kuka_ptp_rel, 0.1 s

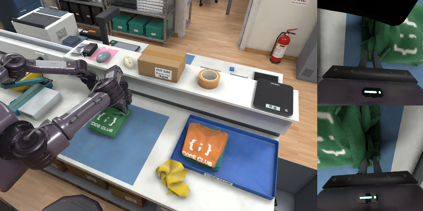R joints 95 17 -124 59 -62 19 42, 614 -177 36, 2 0 -100, 100 7 2, 16. L joints 89 2 -115 52 -52 22 61, 606 -43 39, 4 -31 -95, -100 -5 -3, 16. Torso joints 779. Base. Camera -108 -712 975, 64 28 -72, 40 -92 -1

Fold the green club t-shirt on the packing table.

R: PTP_REL {A1 0.07, A2 0.35, A3 0.19, A4 0.48, A5 0.35, A6 -0.52, A7 0.15}
R: GRIP(19.7)
L: PTP_REL {A1 0.10, A2 0.13, A3 0.02, A4 0.29, A5 0.15, A6 -0.47, A7 0.06}
